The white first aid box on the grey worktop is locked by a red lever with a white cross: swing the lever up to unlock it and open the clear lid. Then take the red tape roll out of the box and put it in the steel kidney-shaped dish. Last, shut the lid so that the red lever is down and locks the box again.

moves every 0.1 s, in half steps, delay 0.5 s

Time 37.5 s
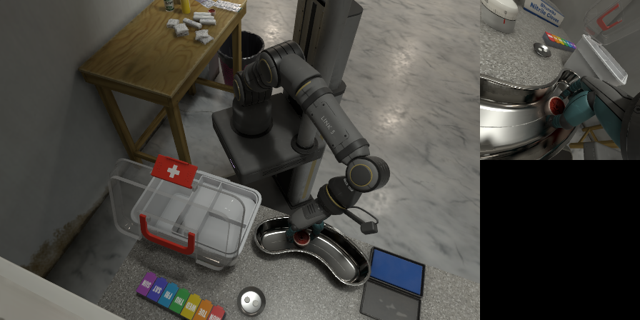C554 R533674324501599489401500488021t513516604i513562606m505538553e523619405

Rt500499500i500501500
Rt500498500i500502500
Rt500498500i500502500
Rt500495500i500505500m500500501
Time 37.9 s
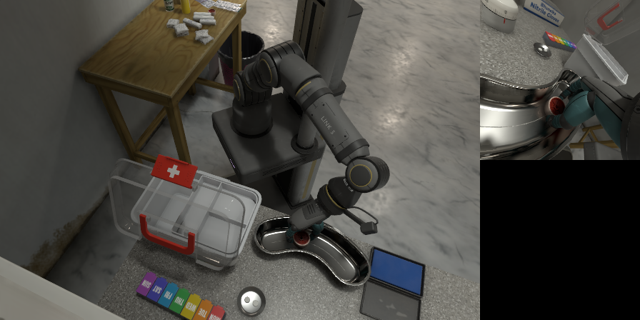C554 R533674324501599489401500487021t513516604i512562606m505538553e523619405

R499496502t500497500m500499505
R499478502m500500505
R499454502i500501500m500500505
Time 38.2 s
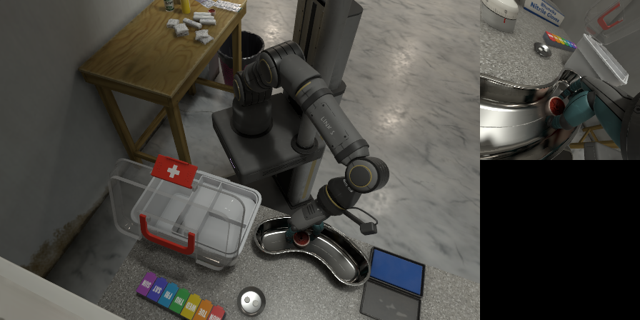C554 R533674323501599489401500487025t512513604i512565606m505538553e523619405

R496424502m500500505
R491404505500502497500i500499500
R479392509496508492500
R466388516493518481500m500500501
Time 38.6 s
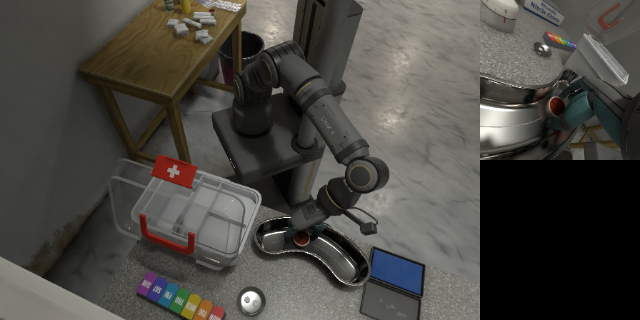C554 R533674324501599489401500488029t512511604i512568606m505537556e523619405

R452396520487530468500
R443406525483538457500
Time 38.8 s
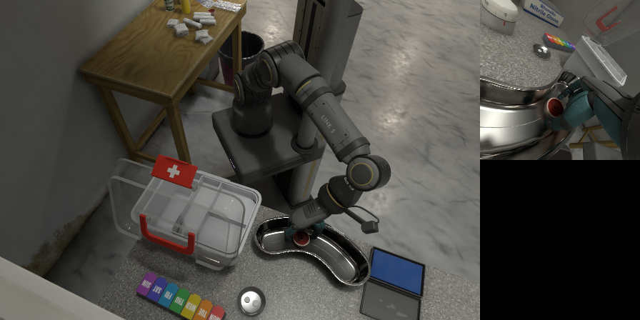C554 R533670324501599489401500488029t512511604i512568606m505537559e523618405

R432414529482542453500
R425416531481544451500
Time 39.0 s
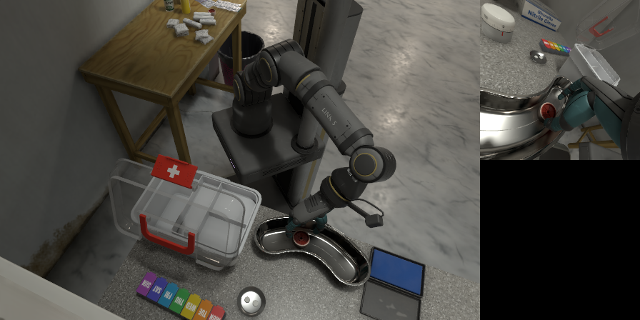C554 R532662324502599489401501488029t512511604i512568606m505537561e523618406

R416418534483546452500
R412420536483546452500
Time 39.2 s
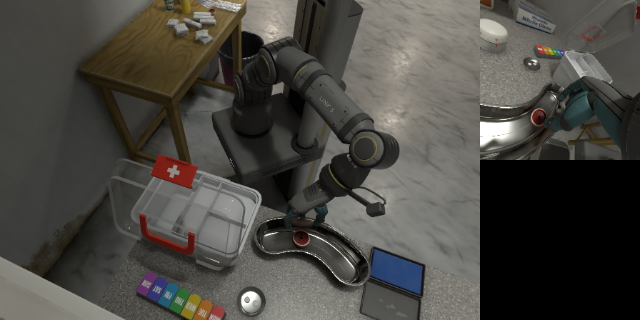C554 R530653325507599486400506493029t512511604i512568606m505537562e520616408

R408422538483546452500
R404424537483546452500
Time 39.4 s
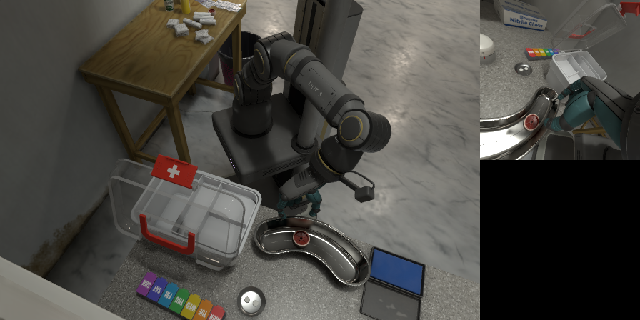C554 R525645327517596480402519504029t512511604i512568606m505537562e517613411

R401428537484548450500
R401432534484548450500
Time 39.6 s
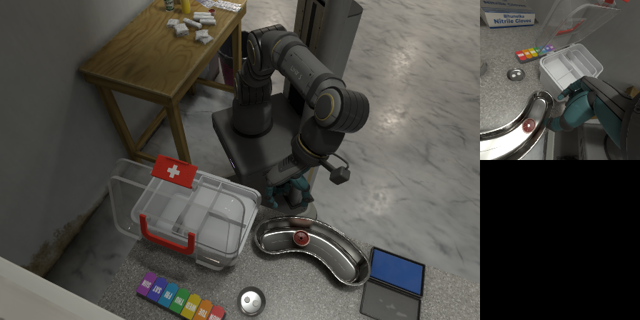C554 R519638329528592472407533515029t512511604i512568606m505537562e513611414

R402436533484548450500
R405440530484548453500
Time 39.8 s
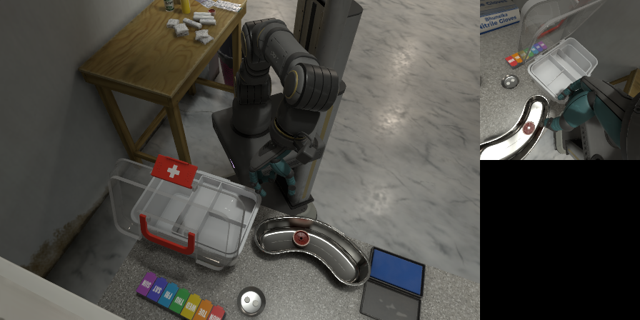C554 R513631332536586463415546525029t512511604i512568606m505537562e509609418

R409448525484548453500
R412454521484548453500
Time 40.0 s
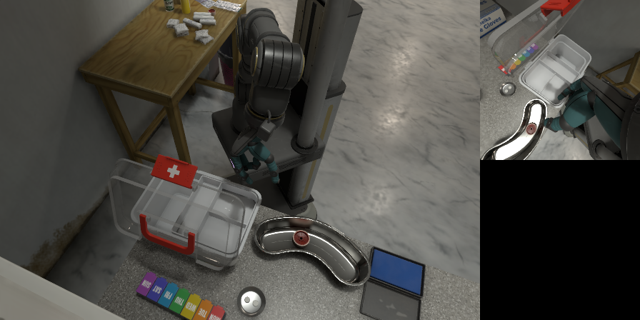C554 R505624334542578453427559533029t512511604i512568606m505537562e506608420

R422462513484548453500
R431468505486548454500
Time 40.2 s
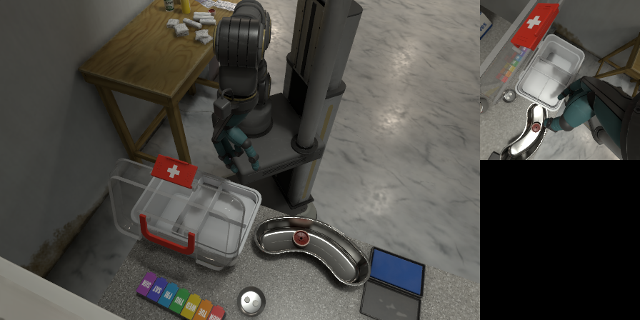C554 R497619337545569444441571540029t512511604i512568606m505537562e503608422

R444476492486546457500
R457484483490542463500
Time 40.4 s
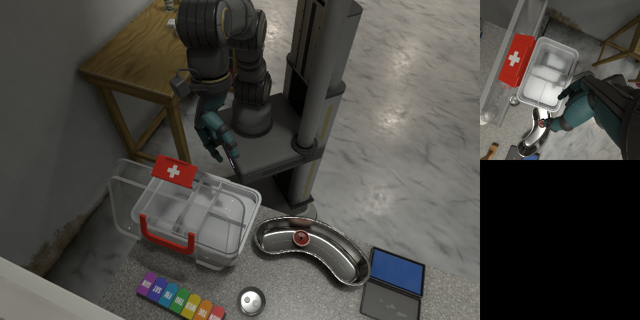C554 R489613339545560434458580543029t512511604i512568606m505537562e501608423

R472494471492530472500
R484502466496518483500
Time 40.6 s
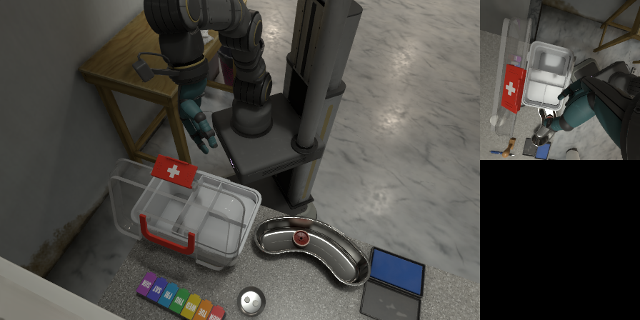C554 R482609340543551425475586544029t512511604i512568606m505537562e498608423

R493504474
R497504485
